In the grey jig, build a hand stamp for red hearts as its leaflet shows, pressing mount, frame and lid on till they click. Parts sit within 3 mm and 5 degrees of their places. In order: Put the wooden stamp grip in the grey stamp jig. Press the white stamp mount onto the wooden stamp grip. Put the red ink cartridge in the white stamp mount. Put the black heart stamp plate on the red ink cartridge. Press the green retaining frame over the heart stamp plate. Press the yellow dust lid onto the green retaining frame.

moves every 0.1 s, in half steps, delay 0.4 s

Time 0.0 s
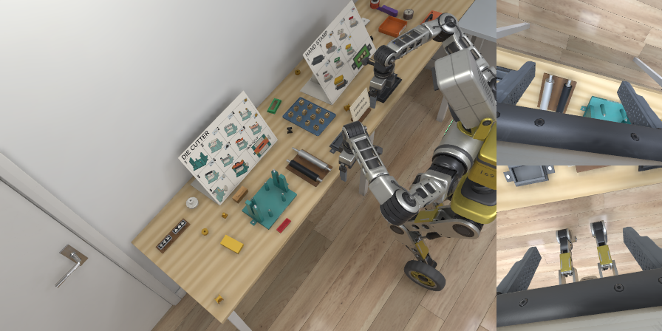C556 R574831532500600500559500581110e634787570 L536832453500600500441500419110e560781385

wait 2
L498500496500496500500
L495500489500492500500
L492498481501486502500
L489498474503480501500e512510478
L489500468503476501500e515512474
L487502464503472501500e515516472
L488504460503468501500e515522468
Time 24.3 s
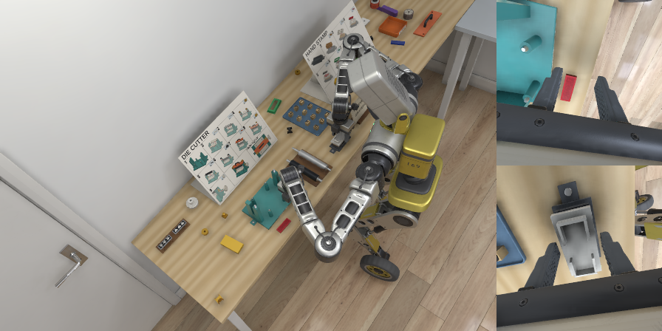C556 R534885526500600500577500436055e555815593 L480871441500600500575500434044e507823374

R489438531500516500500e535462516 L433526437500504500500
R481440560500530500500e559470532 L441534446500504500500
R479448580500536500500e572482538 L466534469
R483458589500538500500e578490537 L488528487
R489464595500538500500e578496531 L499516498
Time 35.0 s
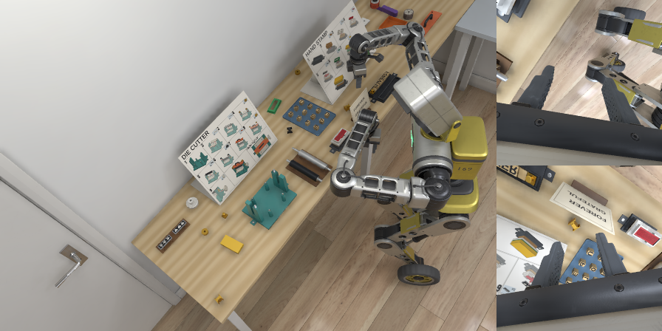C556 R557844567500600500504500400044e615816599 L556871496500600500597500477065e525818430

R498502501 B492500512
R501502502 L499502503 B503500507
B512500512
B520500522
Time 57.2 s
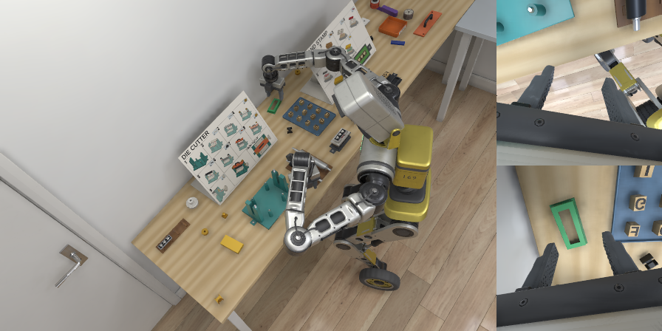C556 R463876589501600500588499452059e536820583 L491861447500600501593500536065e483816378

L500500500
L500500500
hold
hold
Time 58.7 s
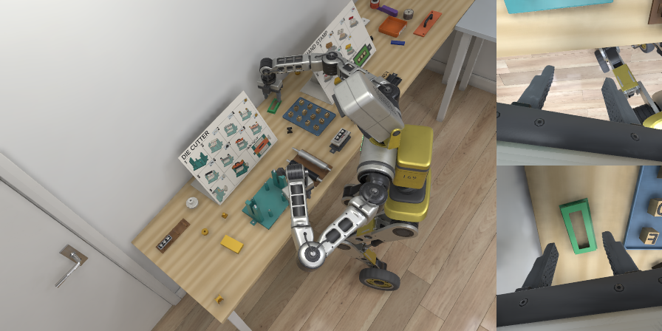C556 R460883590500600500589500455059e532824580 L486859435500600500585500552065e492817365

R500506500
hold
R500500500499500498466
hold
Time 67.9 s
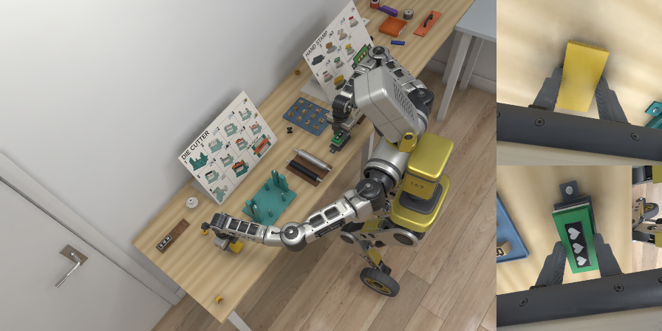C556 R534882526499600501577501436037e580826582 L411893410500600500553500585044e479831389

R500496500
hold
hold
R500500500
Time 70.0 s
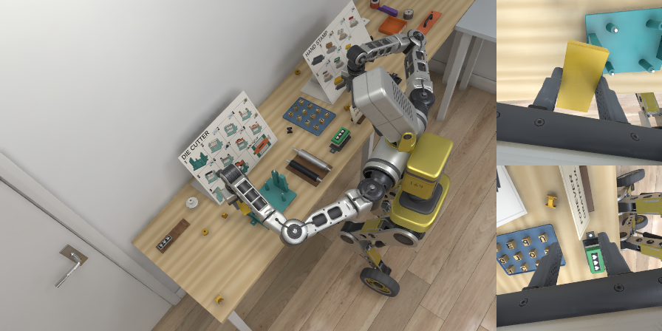C556 R554847557500600499577500436049e614816586 L433849436499600499586501551044e480818386

L576488579501524497500e492470538
L578490578501524497500e491472542
L579492578500524500500e490476549
L581496577500524500500e490482556
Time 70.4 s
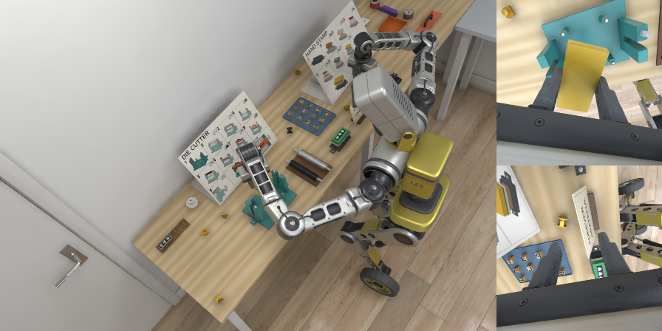C556 R561844568500600500577500436049e626817584 L449845454499600499595501532044e478814391

L580500575502522499500
L582502574502522499500
L582506574500524500500
L582512573500524500500
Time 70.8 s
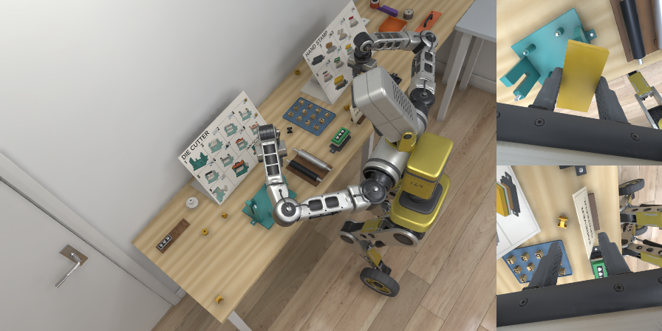C556 R561844568500600500577500436049e625817584 L466843471499600499599501515044e476808401

L583518572499524498500
L584520569501526497500
L584520569502528499500
L584522569502530499500e520496585
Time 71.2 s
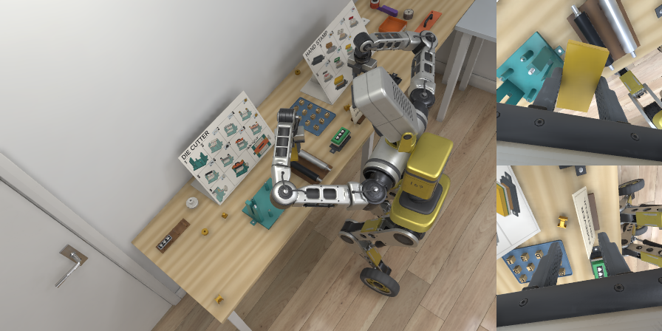C556 R561844568500600500577500436049e625817584 L484844487499600500600501497044e475805416

L584524567500530500500
L583530565500528500500
L578546559500526500500
L571562553502526499500
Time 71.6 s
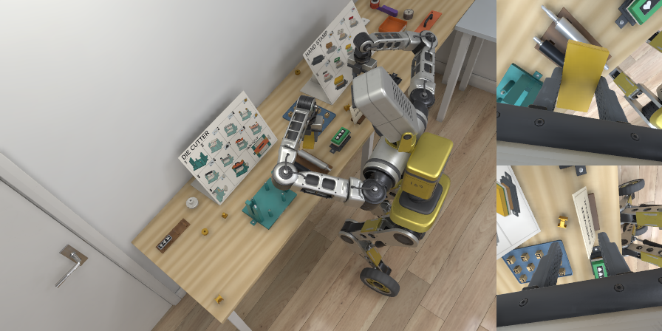C556 R561844568500600500577500436049e625817584 L503848502500600500597500477044e476805434

L564574545502526499500
L557580539502526499500
L549574536500526500500
L540562529500524500500
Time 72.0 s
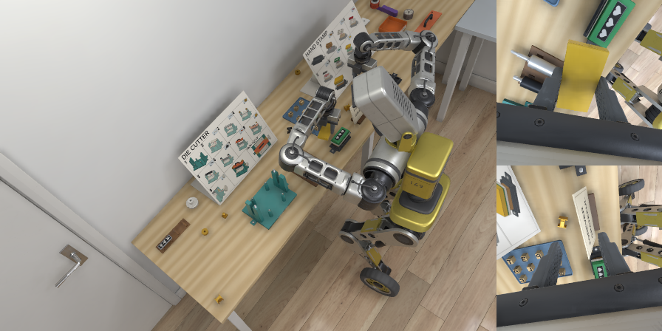C556 R561844568500600500577500436049e625817584 L520857516499600499590500457044e483806453

L524542516502516499500
L507526506
L500512500
hold
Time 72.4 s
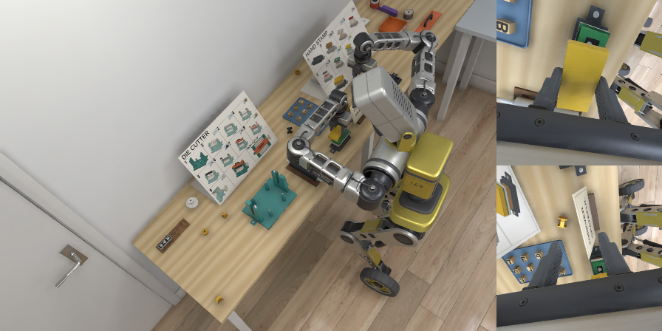C556 R561844568500600500577500436049e625817584 L532873525499600499580500440044e489814466

hold
hold
hold
L502500499
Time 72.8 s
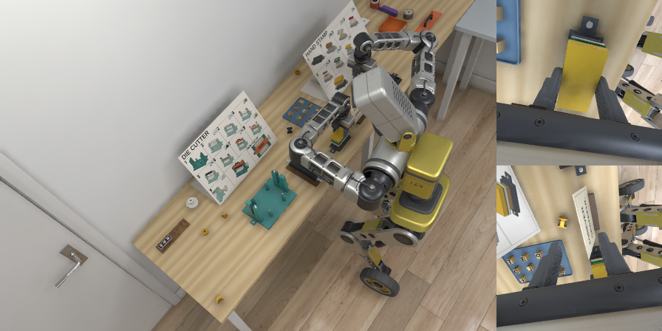C556 R561844568500600500577500436049e625817584 L534878526500600500577500436044e491818468

L502508499
L500518500
L500518500
L500512500
hold
L500504500
hold
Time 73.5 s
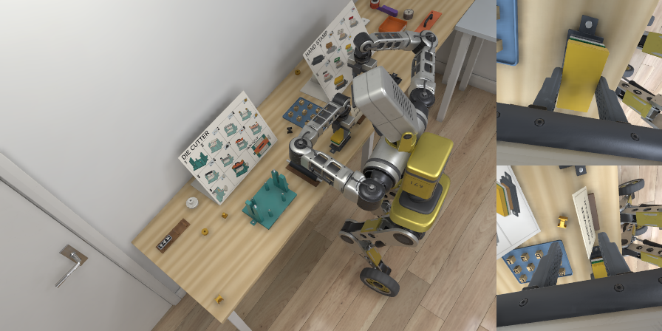C556 R561844568500600500577500436049e625817584 L534880526500600500577500436044e491819468

hold
L500514500
L500522500
L500530500
L500536500
L500538500
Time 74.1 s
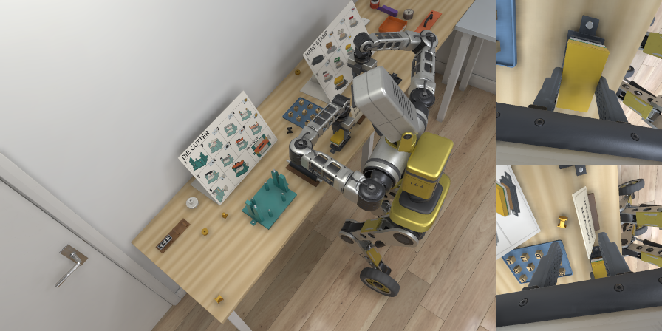C556 R561844568500600500577500436049e625817584 L534881526500600500577500436044e491820468

R499502503
hold
hold
L500520500
L500504500500502500512
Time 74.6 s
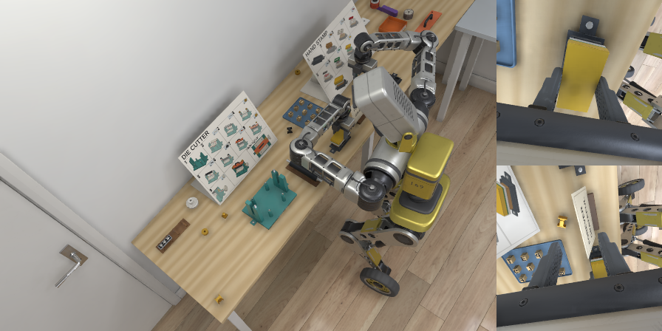C556 R561844567500600500577500436049e625817584 L534881526500600500577500436044e491820468

L500500500
L500492500
L500476500
L497460499
L493440488
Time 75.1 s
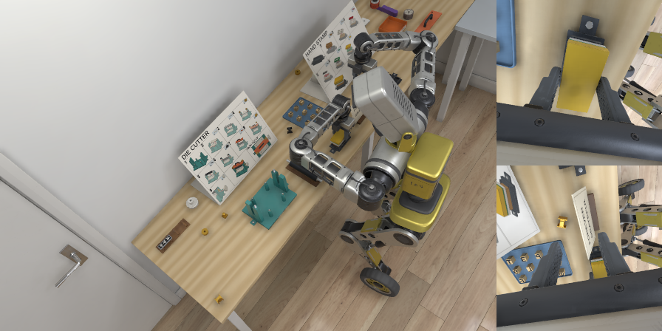C556 R561844568500600500577500436049e625817584 L534882526500600500577500436056e491820468

L487426473
L476428458
L470438448
L469454446
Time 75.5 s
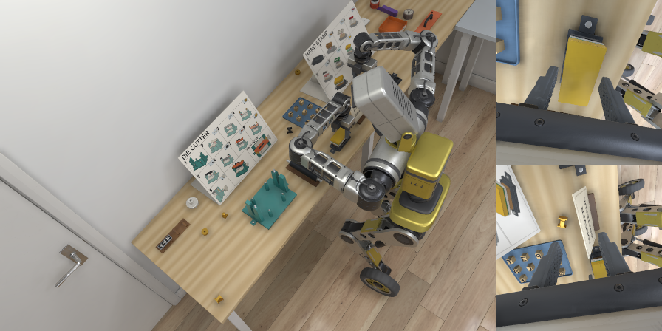C556 R561844568500600500577500436049e625817584 L534877526500600500577500436056e491818468

L473468450
L484484472
L494496492
hold
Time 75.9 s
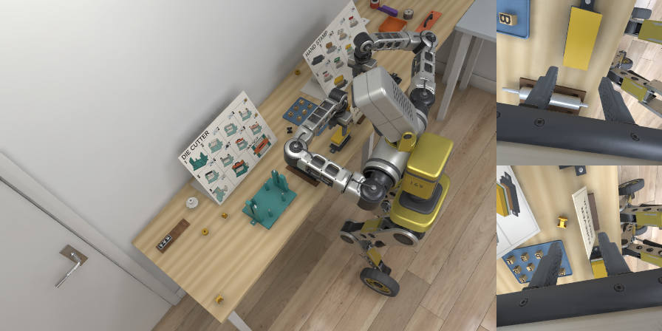C556 R561844568500600500577500436049e625817584 L530862517500600501576501436056e486810460

hold
hold
hold
hold
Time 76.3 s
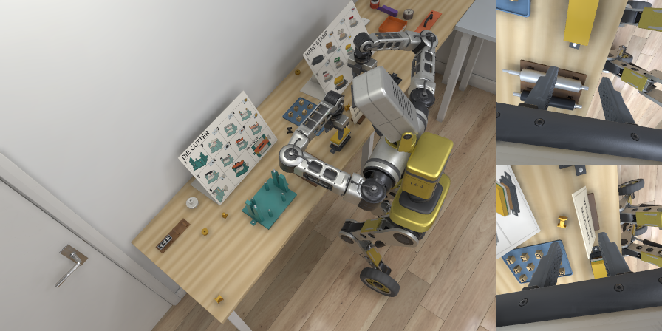C556 R561844568500600500577500436049e625817584 L526857511500600500576500436056e482808453

hold
hold
hold
hold
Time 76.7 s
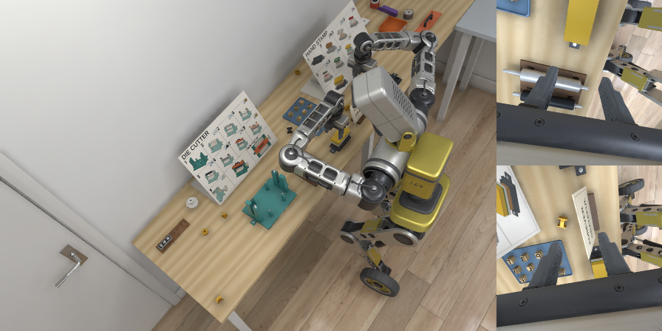C556 R561844568500600500577500436049e625817584 L526858511500600500576500436056e482808453

hold
hold
hold
